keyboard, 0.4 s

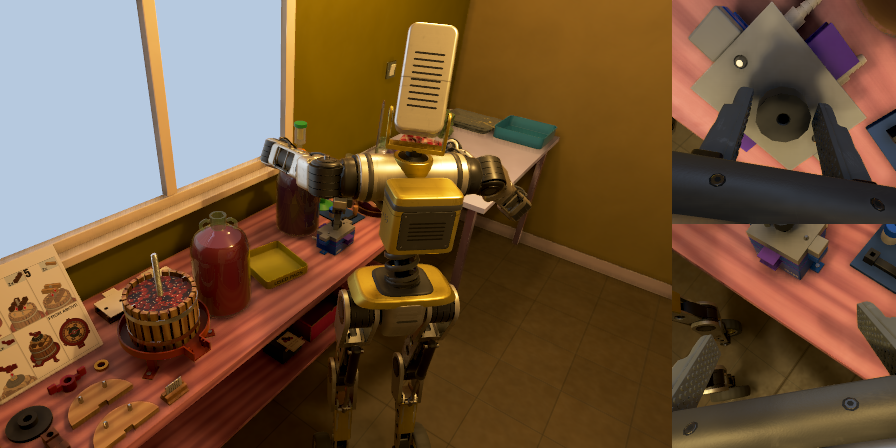R 305 752 1528, -67 73 -10, -16 -1 99, 110. L 61 901 1506, -7 100 1, 3 -1 100, 49. Base. Camera 999, 3 52 86, 100 -7 0

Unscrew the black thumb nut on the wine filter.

L> w1 e48
